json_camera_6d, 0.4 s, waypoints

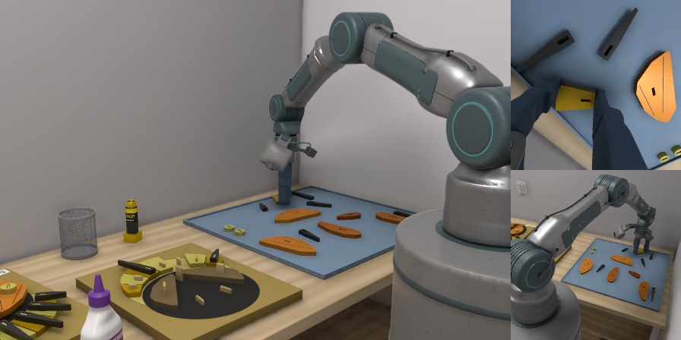R 79 81 1576, -2 99 14, -9 14 -99, 58. Base. Camera 472, 0 -97 -24
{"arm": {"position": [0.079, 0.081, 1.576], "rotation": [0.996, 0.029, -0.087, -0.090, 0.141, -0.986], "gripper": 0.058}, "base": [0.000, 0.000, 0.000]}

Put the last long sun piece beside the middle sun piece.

{"arm": {"position": [0.069, 0.073, 1.554], "rotation": [0.997, 0.023, -0.071, -0.074, 0.144, -0.987], "gripper": 0.048}, "base": [0.000, 0.000, 0.000]}
